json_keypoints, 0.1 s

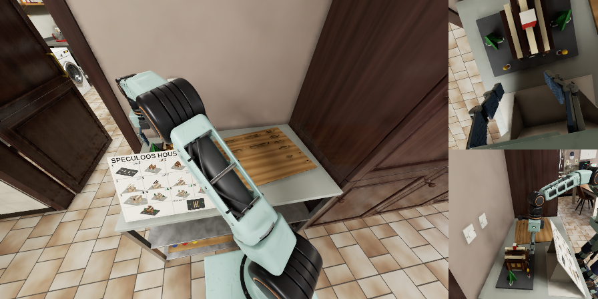R 589 353 218, 14 1 -99, 2 -100 -1, 88. Base. Camera 0 121 694, 71 -11 -70, -16 -99 0
{"arm": {"points": [572.3, 351.5, 337.1, 587.9, 407.2, 218.8, 590.0, 298.7, 217.8]}, "base": [0.0, 0.0, 0.000]}

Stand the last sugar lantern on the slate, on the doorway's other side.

{"arm": {"points": [569.8, 341.8, 339.4, 582.9, 416.7, 220.6, 585.6, 268.4, 220.0]}, "base": [0.0, -0.2, 0.000]}
